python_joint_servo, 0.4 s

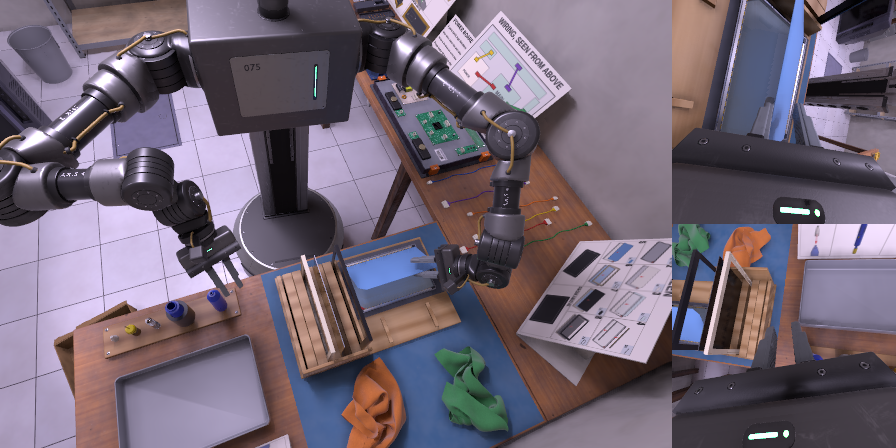R joints 91 43 -84 131 -75 -30 -30, 534 -185 239, 59 27 -76, 41 -91 -1, 22. L joints 94 33 -136 65 -44 65 -121, 529 290 95, -41 -58 -71, -83 -9 55, 28. Torso joints 754. Base. Camera 798 -79 977, -44 18 -88, 23 97 8
right.servo_j([1.597, 0.750, -1.469, 2.292, -1.311, -0.530, -0.525])
right.gripper.move(0.022)
left.servo_j([1.648, 0.567, -2.375, 1.142, -0.768, 1.138, -2.104])
left.gripper.move(0.028)
torso.move(0.754)
base.move(0.000, 0.000, 0.000)

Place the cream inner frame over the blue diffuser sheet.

right.servo_j([1.861, 0.297, -1.863, 2.237, -1.311, -0.606, 0.123])
left.servo_j([1.574, 0.519, -2.381, 1.010, -0.698, 1.128, -2.137])
